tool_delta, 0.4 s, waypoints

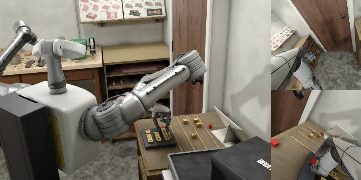R 101 769 1320, 0 100 0, 99 0 12, 15, tips 15 29 134, 16 73 135, 7 48 68, -11 46 60. L -527 486 1618, 0 100 0, -64 0 -77, 104, tips 9 10 133, 25 -112 135, 6 -113 135, -11 -113 131. Camera 823, -2 39 92, 100 5 0

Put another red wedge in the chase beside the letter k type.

R530498475500500468499t500499500i500499500m500499506r500498509 L500501500
